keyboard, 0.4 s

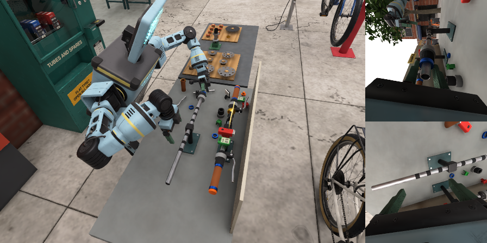R -78 725 646, 19 97 13, 28 -18 94, 110. L 82 856 1073, -4 -8 -100, 25 96 -8, 34. Base. Camera 987, -5 72 69, 100 6 0

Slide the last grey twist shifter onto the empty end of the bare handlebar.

L> f1 s1 z15
